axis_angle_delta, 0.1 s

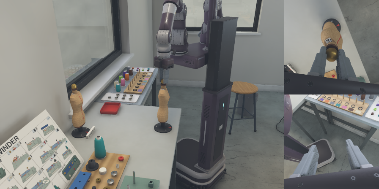R 233 -375 343, 21 73 -65, 96 -28 -2, 60. L -119 545 294, 0 1 -100, -100 10 0, 25. Base. Camera -901 1478 756, 65 -64 -41, -71 -70 -3

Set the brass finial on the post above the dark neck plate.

right position: 0.0 0.1 0.0; rotation: -0.73 0.68 0.02 0.1
left position: -0.1 0.0 -0.1; rotation: 0.00 0.00 -1.00 26.2; gripper: 0.1
base: 0.0 0.0 0.0
